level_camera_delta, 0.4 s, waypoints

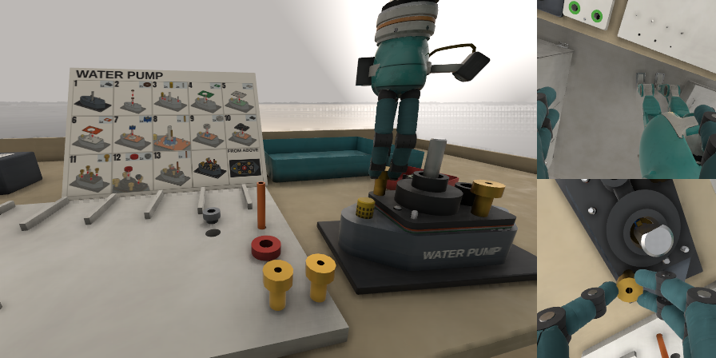R 156 79 300, 1 100 -1, -32 0 -95, 15, tips 0 -16 144, 12 16 146, -12 17 146. L -355 -209 -18, 0 100 0, 88 0 48, 126, tips 0 75 145, 12 -74 147, -12 -74 147. Base. Head -29 18. Camera 189, 0 31 95, 100 0 0

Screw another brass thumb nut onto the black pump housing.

R501500499501609500485t500515494i500489496m500487496 L500500500 B500500500 E501499
